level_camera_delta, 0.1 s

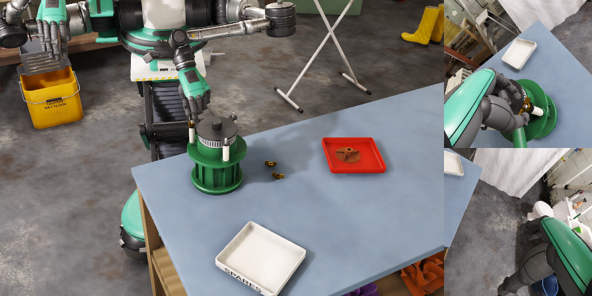R -436 542 1164, -1 100 -1, 14 -1 -99, 96, tips 15 -12 123, 21 106 124, 4 106 125, -13 107 122, -28 104 102. L -87 731 1099, 0 100 0, -47 0 88, 15, tips 15 -26 125, 15 -69 126, 7 -43 74, -10 -40 66, -21 -39 59. Base. Camera 1782, 0 61 79, 100 -1 0

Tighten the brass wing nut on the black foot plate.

R500500500 L500506500500499500496t500500499i500502500m500500501r499500500l500500501 B500500500
